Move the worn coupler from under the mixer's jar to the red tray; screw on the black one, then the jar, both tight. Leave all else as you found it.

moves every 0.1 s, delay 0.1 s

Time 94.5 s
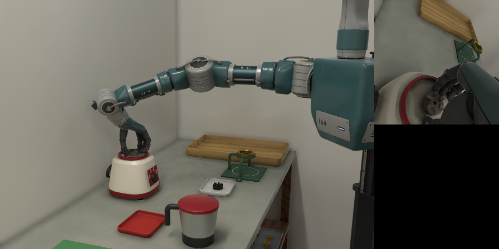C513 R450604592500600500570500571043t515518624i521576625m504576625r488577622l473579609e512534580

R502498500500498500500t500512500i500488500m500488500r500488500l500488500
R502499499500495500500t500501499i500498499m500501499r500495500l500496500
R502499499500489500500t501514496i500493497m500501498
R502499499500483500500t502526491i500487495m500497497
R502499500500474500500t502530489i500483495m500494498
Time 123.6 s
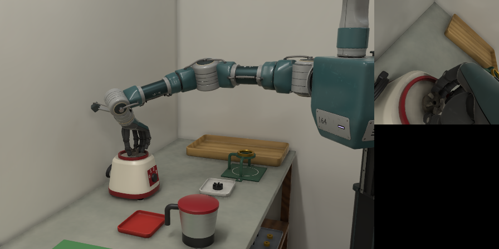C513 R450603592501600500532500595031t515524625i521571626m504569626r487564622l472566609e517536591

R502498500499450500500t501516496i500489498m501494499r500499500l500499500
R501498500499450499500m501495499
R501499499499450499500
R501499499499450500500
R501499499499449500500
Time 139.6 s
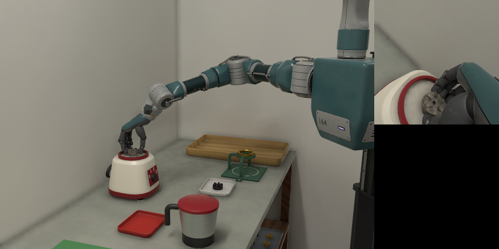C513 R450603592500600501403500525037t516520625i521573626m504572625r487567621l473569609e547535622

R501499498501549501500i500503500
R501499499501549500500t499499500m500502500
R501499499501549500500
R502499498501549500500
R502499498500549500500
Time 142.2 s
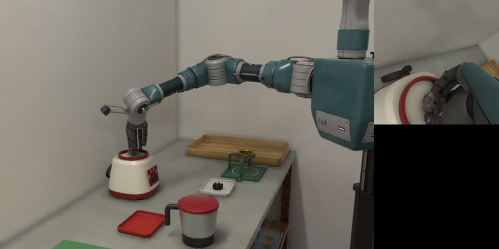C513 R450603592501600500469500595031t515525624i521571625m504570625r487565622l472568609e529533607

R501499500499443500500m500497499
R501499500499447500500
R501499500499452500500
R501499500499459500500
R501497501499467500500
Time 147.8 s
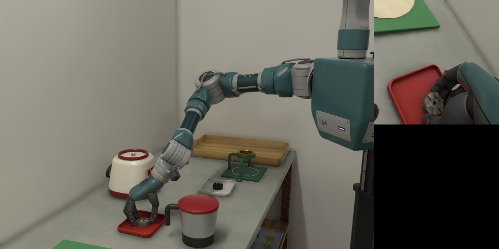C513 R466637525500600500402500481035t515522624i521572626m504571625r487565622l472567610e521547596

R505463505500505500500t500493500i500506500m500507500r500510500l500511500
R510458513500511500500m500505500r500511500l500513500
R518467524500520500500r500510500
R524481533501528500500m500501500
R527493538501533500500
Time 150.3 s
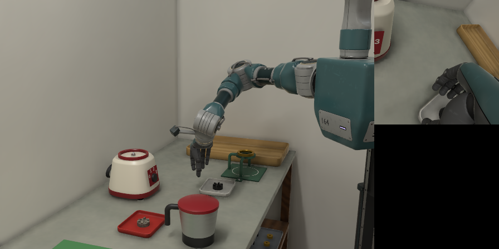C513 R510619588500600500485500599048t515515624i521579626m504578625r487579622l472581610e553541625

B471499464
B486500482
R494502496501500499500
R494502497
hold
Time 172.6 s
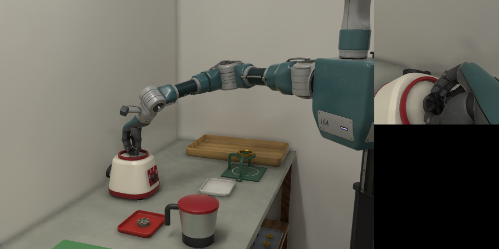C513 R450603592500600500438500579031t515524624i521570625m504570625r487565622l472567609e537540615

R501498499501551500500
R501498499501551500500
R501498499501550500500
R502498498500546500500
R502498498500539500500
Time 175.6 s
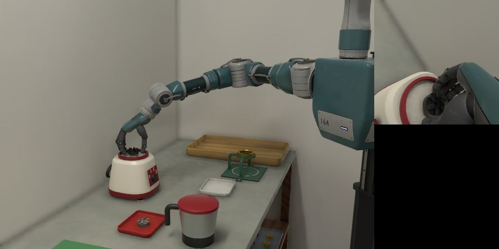C513 R450603592500600501401500486049t515515624i521579625m504579625r487579622l472581609e550538624

hold
hold
hold
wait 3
R502499500500501500500t500506500i500495500m500494500r500494500l500493500
R501499500500503500500t500511500i500489500m500489500r500488500l500488500
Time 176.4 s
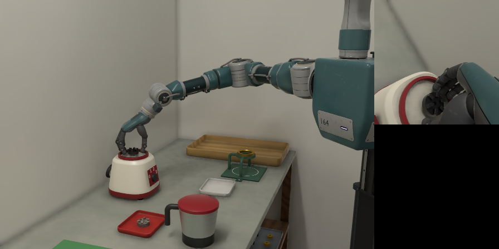C513 R450603592500600500401500484048t515515624i521579625m504578625r487579622l472581609e551538624

R501499499500507500500t500512500i500489500m500488500r500487500l500487500
R501499498500513500500t500510500i500489500m500489500r500494500l501494500
R502499498500522500500t500499500i500499500m500499500r500497500l501497500
R502500499501533500500t502506498i500498499m500499498
R502500499501541501500t503512497i500495498m500498498e483501491
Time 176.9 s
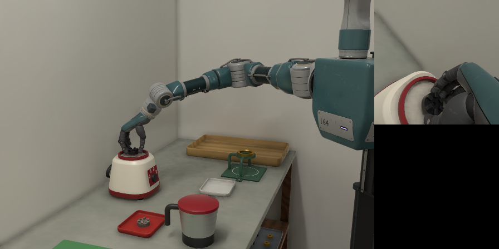C513 R450603592500600499401501511033t514522625i521571626m504569626r487566622l473567609e550538624

R501499499501547501500t503516496i499492498m500496498
R500498499501551501500t502514497m500495499
R499499499501552500500t502515497i499491498m501494499r500498500l500499500
R499498500501552500500e462504468
R499498500501551500500
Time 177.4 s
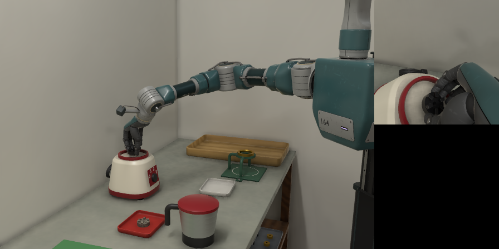C513 R450603592500600499447501585031t514524624i521570625m504568626r487564622l473566609e537540615

R499498500501551500500t503516496m500496498
R500498500501552501500
R500498500501551501500
R500498500501547500500
R500497500501540500500t506516496m500494498
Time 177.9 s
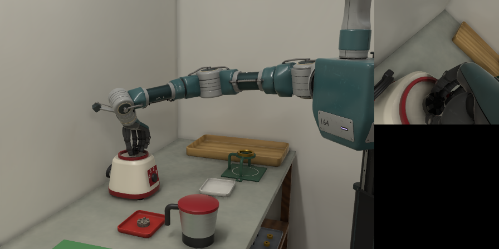C513 R450603592500600500537500593031t512524624i520570625m504569625r487563622l473566609e520544596

R500497500500530500500
R500497500500519501500t507514497
R501497500500509501500
hold
hold
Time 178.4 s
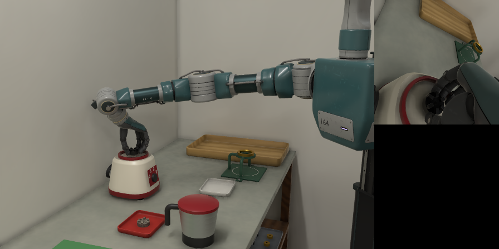C513 R450603592500600500570500571031t514525624i520571625m503569625r487563622l473566609e514546583

R502499499
hold
hold
hold
R502499499
hold
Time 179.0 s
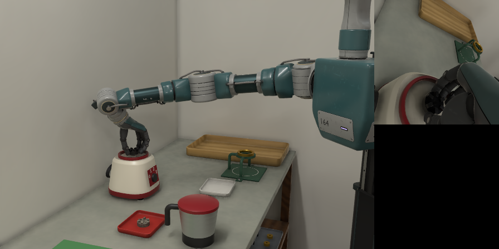C513 R450603592500600500570500571030t515525624i520571625m503569625r487563622l473566609e514546583

hold
Rt501514497i500490498
hold
R502499499
hold
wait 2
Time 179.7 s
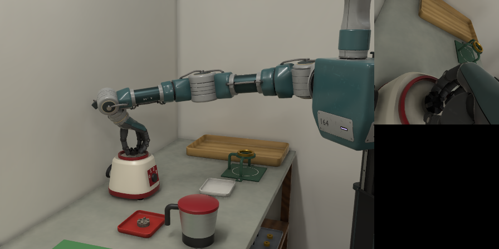C513 R450603592500600500570500571030t516525624i521571625m503568625r487563622l473566609e514546584

R500498500500498500500t501509498i500493499m501497499
R499497501500495500500t500502500i500498500m500499500
R499497501500490500500t500499500i500501500m500501500r500501500l500501500
R500498501500482500500t501498500i500501500r500502500l500502500
R501499500500470500500t501498500i500502500m500501500r500503500l500503500
R502499500500459500500t501498500i500502500m500501500r500503500l500503500
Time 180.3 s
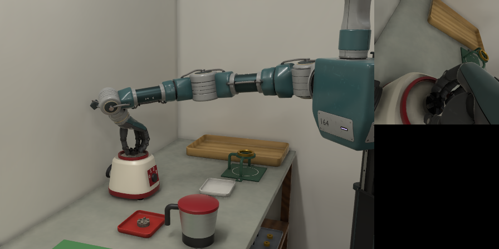C513 R449603592500600500558500581034t515523624i521573626m503571626r487564622l473567609e516545587

R503499500500453500500t500493500i500506500m500507499r500509500l500509500
R503499499499450500500m501508499r500510500l500511500
R503499499499449500500t499495500i500502500m501505500r500510500l500509500
R502499499500449500500l500505500
R502500499500449500500
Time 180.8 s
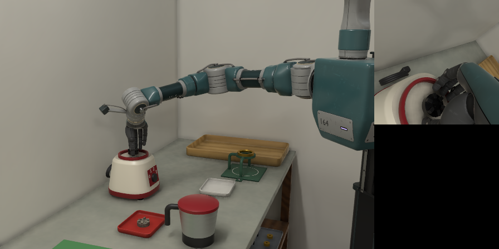C513 R450603592500600500475500597048t515516624i521579626m504579625r487576622l473579609e529541608

R502500499499449499500
R502500499499449499500
R502499499499450500500
R502499500499454500500
R501498500499459501500
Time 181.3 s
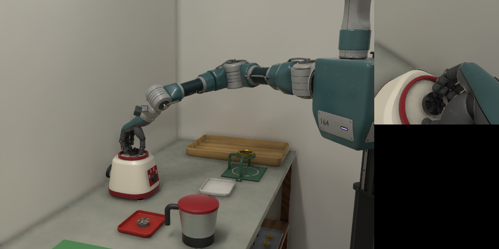C513 R450603592501600501406501535048t515515624i521578626m504578626r487578622l473581609e546539622

R500499500498468501500
R501499500499478500500
R501499501499489500500
hold
hold
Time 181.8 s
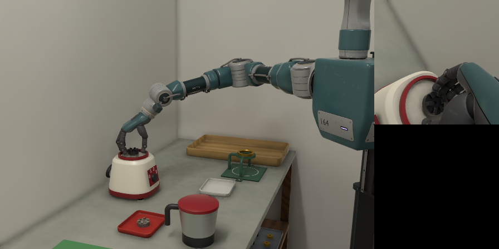C513 R450603592500600500401500484048t515515624i521578626m504578626r487578622l473581609e551538624

hold
R501499499500501500500t500507500i500494500m500494500r500494500l500495500
R501499499500503500500t500512500i500488500m500488500r500488500l500489500
R501499499500507500500t500512500i500487500m500487500r500487499l500488500
R502499499500513500500t500511500i500499500m500492500r500494499l500489500
R502499499501523500500t501504499i500496498m500501499r500497500l500496500
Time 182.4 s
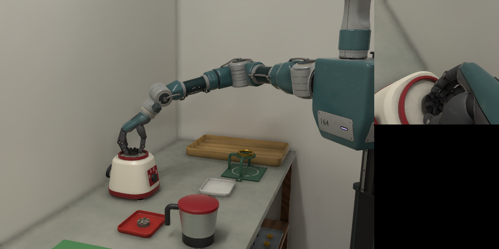C513 R450603592500600500401500489032t515523625i521571626m504569626r487568622l472571609e551538624

R502500499501534500500t502510497i500492497m500500498
R501499499501541501500t502513496i499488497m501497498
R500499499501547501500i499489498e477501486
R500498499500550501500t502515497i499488498m500495499r500498500l500498500
R500498499501551501500
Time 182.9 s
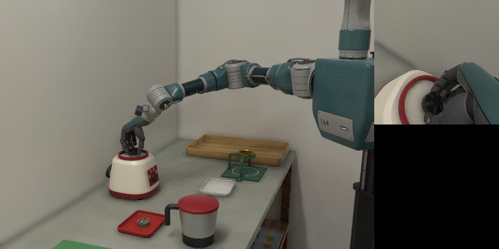C513 R450603592500600500414500551031t515524624i521571626m504569625r487565622l472567609e544539620

R500498500501552500500t502515496l500499500
R500498500501552500500t502516496
R500498500500552500500
R501498500500551500500
R501498499501550500500
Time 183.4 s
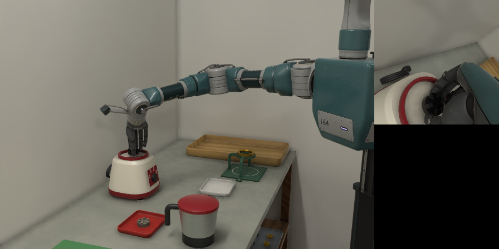C513 R450603592500600500492500600031t513523624i521569626m504568625r487563622l472565609e526543604

R501497499501547500500t505516496
R501497499500540501500
R501498500500530501500
R501497500500519500500
R501497500500509500500
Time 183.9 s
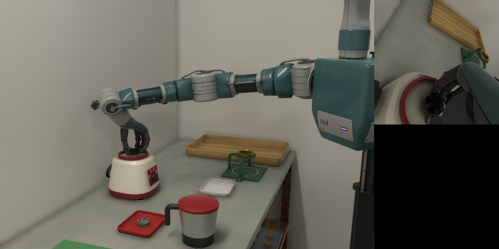C513 R450603592500600500564500577030t513524624i521570626m503569626r487563622l472565609e515546586

hold
R501497500499500501500
hold
hold
R502499499500500500500
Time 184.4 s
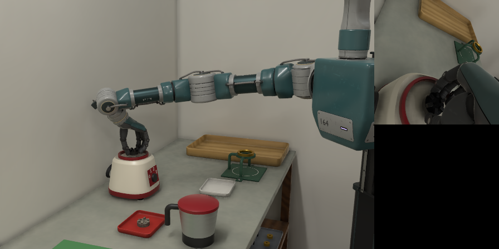C513 R450603592500600500570500571030t514524624i521570626m503569626r487563622l472565609e514546583

Rt506515496
hold
hold
R502499499500500500500
hold
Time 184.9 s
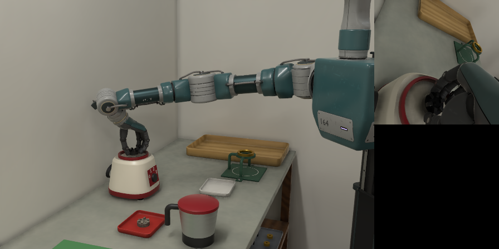C513 R450603592500600501570499571030t515524624i521570626m503569626r487563622l472565609e514546583

hold
Rt502515497i499488497
Rt502512498i499490498m501497499
R501498500499498501500t501504499i500496499m500499499
R500497501499495501500t501500500i500501500m500501500
R500497501499490500500t500499500i500501500m500501500r500502500l500502500
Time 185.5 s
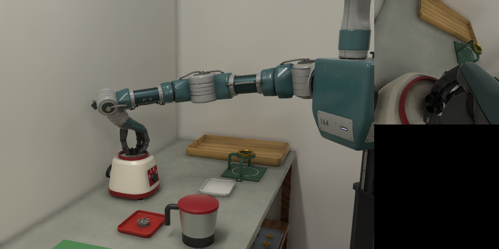C513 R450603592500600501570499572031t516524624i521571626m504569626r487563622l472565609e514546583

R501498500500484500500t501498500i500502500m500501500r500503500l500503500
R502499499500471500500t500498500i500502500m500502500r500503500l500503500
R502499499499460500500t500495500i500506500m500505500r500506500l500506500
R502499499499453500500t499493500i500507499m500508499r500510500l500513500
R503499499500450500500t499495500i500505499m501505499r500510500
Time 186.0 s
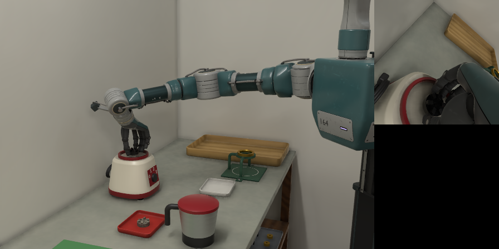C513 R449603592500600500533500594039t516520624i521575626m503573626r487567622l472569609e520544595

R502499498500449499500i500501500r500508500
R502499498499450499500
R502499499499450500500i500499500
R502500500499449500500
R502500499499449500500
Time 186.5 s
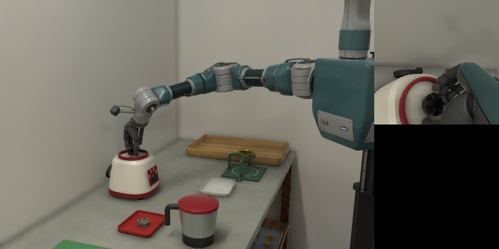C513 R450603592500600500443500582048t515515624i521578626m504578625r487578622l472580609e536541614

R502499499499450500500
R502499499499453500500
R501499500499457500500
R500499500499467501500
R500499500499478501500
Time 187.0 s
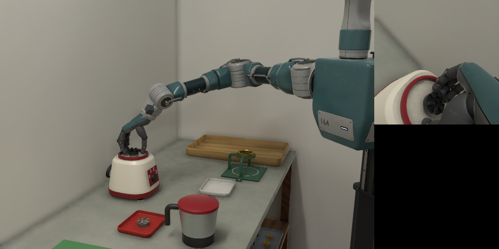C513 R450603592501600501400501505048t515515624i521578625m504578625r487579622l472580609e549538624

R501499500499488500500
hold
hold
hold
R501499500500501500500t500505500i500495500m500496500r500494500l500496500
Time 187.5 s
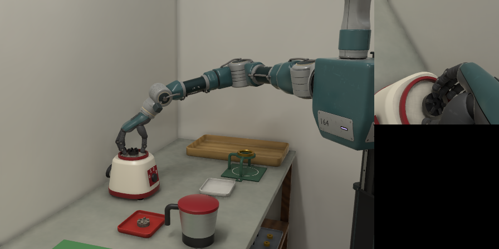C513 R450603592500600500401500483048t515515624i521578625m504578625r487579622l472580609e551538624

R501499500500503500500t500511500i500489500m500490500r500489500l500490500
R501499499500507500500t500512500i500488500m500489500r500487500l500489500
R502499498500513500500t500511500i500489500m500489500r500494500l500489500
R502499498500521500500t501501499i500498499m500502500r500497500l500496500
R502500499500532500500t502508498i500495498m500501499
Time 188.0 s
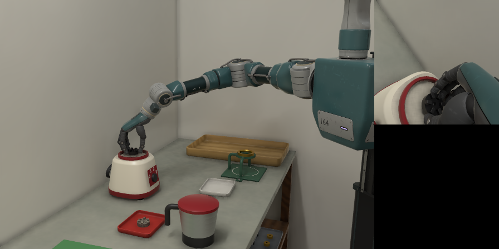C513 R450603592500600500400500499032t514523625i521570627m504569626r487566622l472567609e550538624

R501500499501541500500t503514496i499492497m500499498
R501499498501547500500t503514497i499490498m500497499e475501485
R500498499501550500500t503515497i499489498m500495499r500498500l500499500
R500498499501551500500t503514497i500488497
R500498499501552500500m500496499
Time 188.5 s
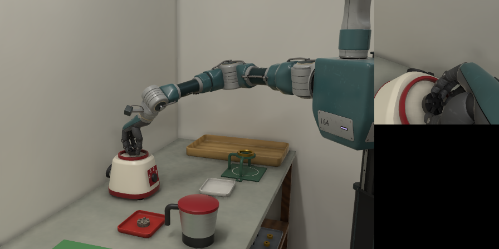C513 R450603592500600499430501572031t514524624i521570626m504569625r487564622l472567609e541539618

R500498499501552500500m500497499
R500498499501552500500
R501497499501552500500
R501497499501550500500
R501497499501547500500
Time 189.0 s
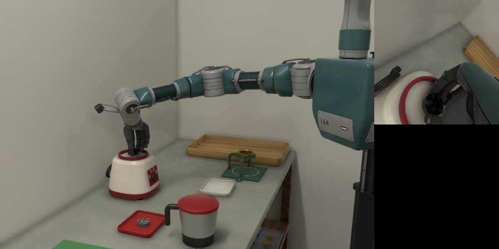C513 R450603592500600499519501598031t514524624i521570625m504569625r487563622l472566609e524544600

R501497499501541500500
R501497498500531500500
R501497498500520500500
R501497499500510500500t505514497
hold
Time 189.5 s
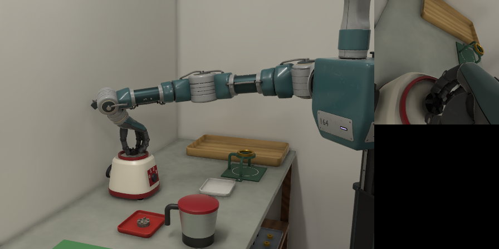C513 R450603592501600499569500572031t514525624i522571625m504570625r487563622l472566609e514546584

hold
R502499499
hold
hold
hold
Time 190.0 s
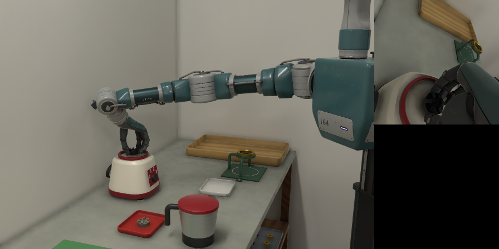C513 R450604592500600499570500571031t515525624i522571625m504570625r487563622l472566609e514546583

hold
R502499499
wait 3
R501498499500498500500t503509498i499493498m500497499
R501497499500495500500t500501500i500499500m500499500
R501497499500490501500t500499500i500501500m500501500r500501500l500501500
R501497499500482501500t500498500m500501500r500502500l500502500
R502498500500470500500t500498500i500501500m500502500r500503500l500503500
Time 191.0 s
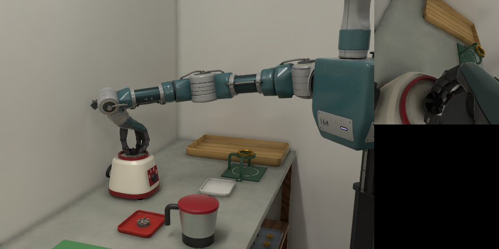C513 R450603592500600499565501576033t515524624i521573626m503571625r487564622l472567609e515546585

R502499499500459499500t500497500i500502500m500502500r500503500l500503500
R502500499500453500500t500492500i500506500m500507500r500510500l500510500
R502499499499450500500i500505500m500506500r500513500l500512500
R503499500499449500500
R503499500500449500500t500499500
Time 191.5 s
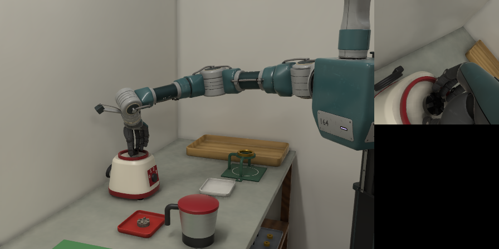C513 R449603592500600500494500600046t515517624i521578626m503578625r487574622l472577610e526543603

R502500499500450500500
R501500499499450500500
R502500500499449500500
R502499500499450500500
R502499500499453500500
